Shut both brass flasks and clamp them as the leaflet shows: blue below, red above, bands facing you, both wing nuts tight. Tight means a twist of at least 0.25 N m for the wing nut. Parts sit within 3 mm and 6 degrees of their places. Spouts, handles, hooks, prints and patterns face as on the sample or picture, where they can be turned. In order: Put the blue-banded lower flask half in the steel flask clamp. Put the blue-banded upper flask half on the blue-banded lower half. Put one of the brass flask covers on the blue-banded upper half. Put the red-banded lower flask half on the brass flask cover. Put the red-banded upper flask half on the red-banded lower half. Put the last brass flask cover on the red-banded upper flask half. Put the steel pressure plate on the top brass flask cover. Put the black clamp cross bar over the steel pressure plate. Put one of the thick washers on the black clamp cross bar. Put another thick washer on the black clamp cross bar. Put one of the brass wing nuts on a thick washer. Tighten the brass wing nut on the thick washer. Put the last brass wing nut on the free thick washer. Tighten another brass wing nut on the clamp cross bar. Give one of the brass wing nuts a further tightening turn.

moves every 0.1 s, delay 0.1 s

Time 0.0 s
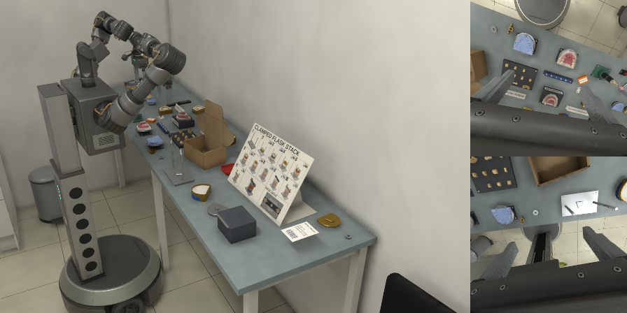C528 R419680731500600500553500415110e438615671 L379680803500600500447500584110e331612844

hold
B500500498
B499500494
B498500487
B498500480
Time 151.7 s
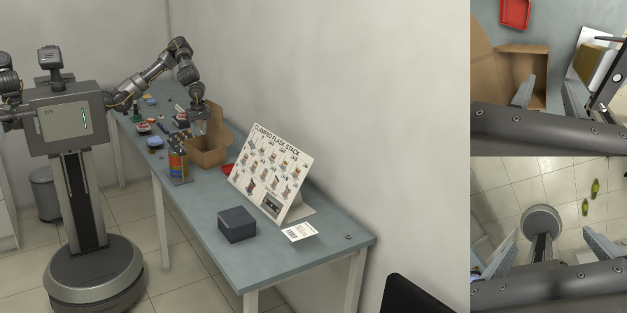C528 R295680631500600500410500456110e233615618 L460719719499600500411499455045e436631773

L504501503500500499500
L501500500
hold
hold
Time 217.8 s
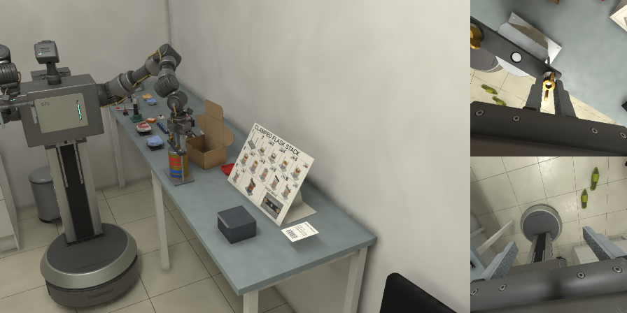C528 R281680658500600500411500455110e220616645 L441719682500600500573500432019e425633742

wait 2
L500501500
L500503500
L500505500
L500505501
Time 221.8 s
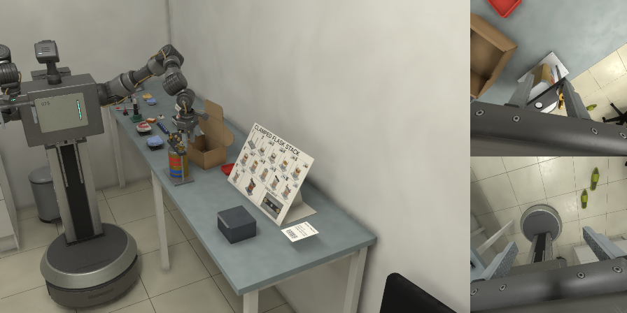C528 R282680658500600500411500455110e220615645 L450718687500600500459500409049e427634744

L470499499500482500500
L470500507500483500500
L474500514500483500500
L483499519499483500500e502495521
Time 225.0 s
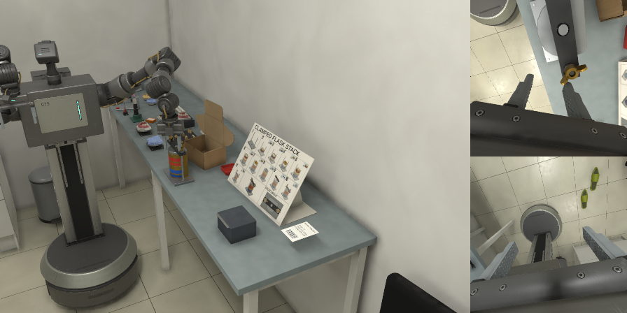C528 R281680657500600500411500455110e220616645 L432719677500600501600500501050e425635737

L497500521500482501500
L504500520500482501500e505497519
L513500514500482500500
L519500505500483500500
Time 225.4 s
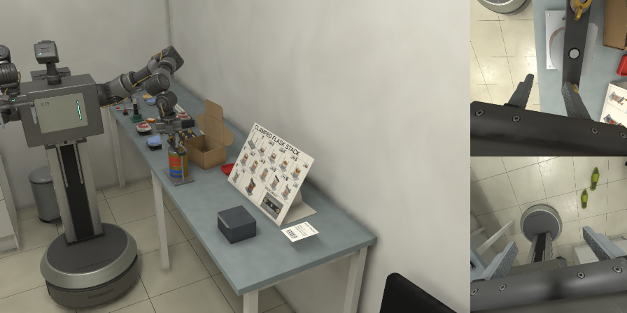C528 R281680657500600500411500455110e219616645 L430719684500600500597500525050e428635745

L522500493501482500500
L523500482501482500500
L518501474500482500500
L512499472499484499500
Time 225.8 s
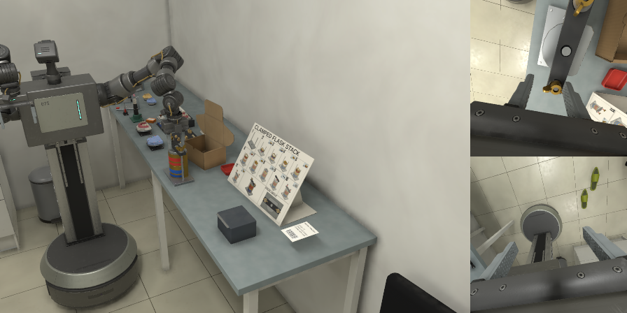C528 R281679658500600500411500455110e220615645 L438718683499600501587500549050e427636742

L505490481500490499500
L501482496500496499506
L500485514
L501497526e505493525
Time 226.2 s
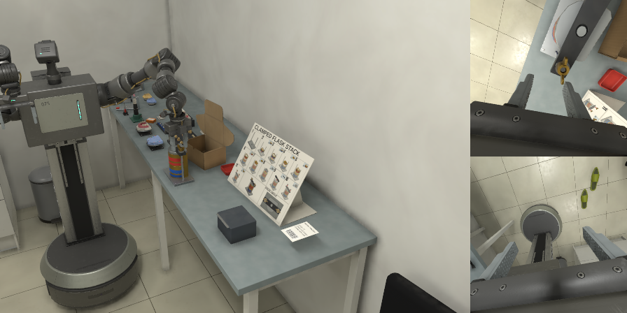C528 R281680657500600500411500455110e220615645 L441715675500600501579500562051e424635735

L502511522e506499520
L502519510
L500521501
L499517498
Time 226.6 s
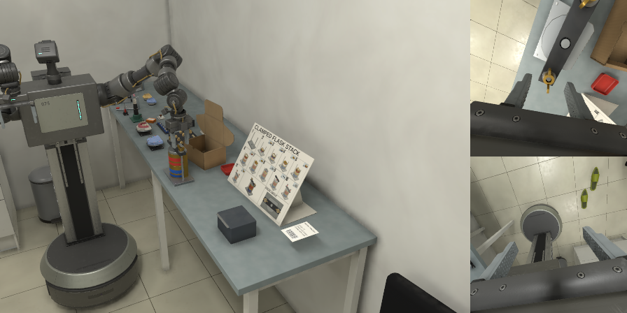C528 R281679658500600500411500455110e220616645 L441717683500600500579500562056e426634742

L499509499
hold
hold
hold
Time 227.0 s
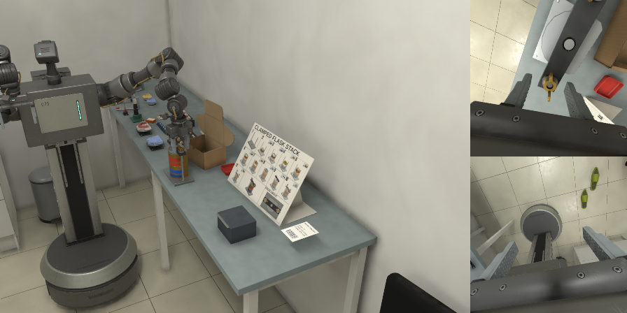C528 R281680658500600500411500455110e220616645 L441722682500600500579500562056e428637742

hold
L500500500500500500460
L500500500500500500460
L500500500500500500460
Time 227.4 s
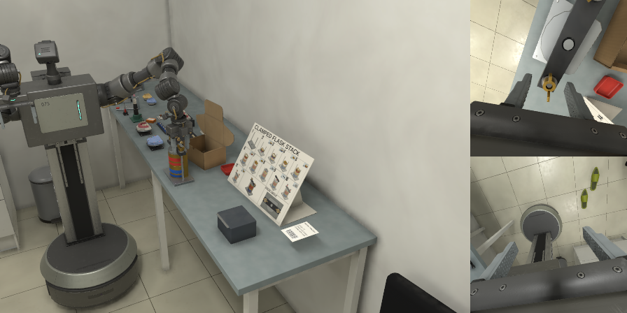C528 R281680658500600500411500455110e220616645 L441722682500600500579500562052e428637742

L500500500500500500462
hold
L499500500
L499500500500506501500
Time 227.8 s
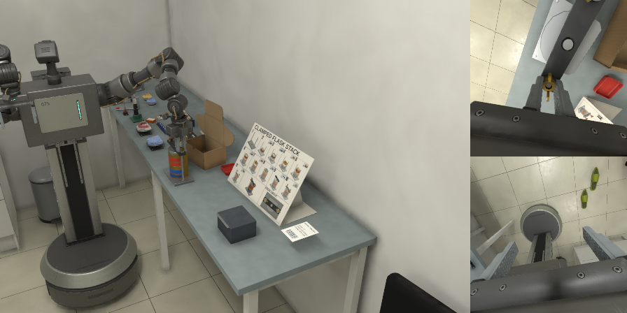C528 R281680658500600500411500455110e220616645 L441722683500600500579500562019e428637742

L499500500500517500500
L499500500500532500500
L499500500500547500500
L499500500500556500500
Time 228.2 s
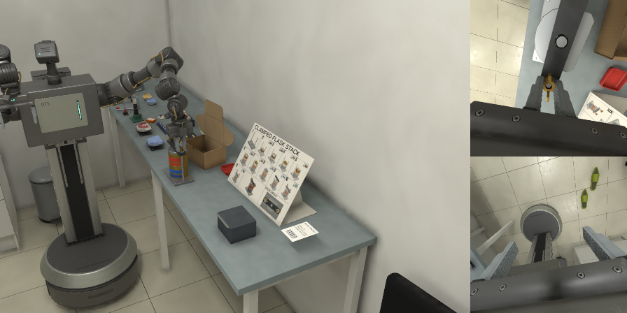C528 R281680658500600500411500455110e220616645 L441722683500600500591500542019e427636741

L499500500500559500500e496494498
L499500500500560500500e498498499
L500500500500560500500e500500499
L500500500500560500500e500500499
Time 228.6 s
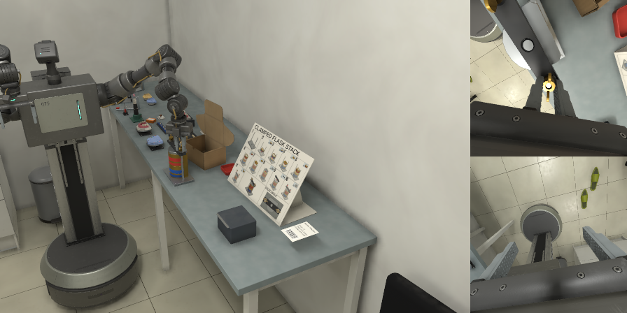C528 R281680658500600500411500455110e220616645 L441722683500600500594500465019e425633741

L500500500500560500500e500500500
L500500500500560500500e500500500
L500500500500560500500e500500500
L500500499500560500500e500500500
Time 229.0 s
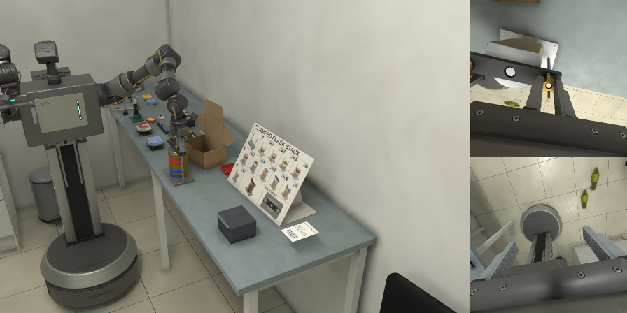C528 R281680658500600500411500455110e220616645 L441722683500600500536500407018e425633741

L500500499500560500500e500500501
L500500499500560500500e501501501
L500500499499560500500e501500502
L500500499499554500500e501501502
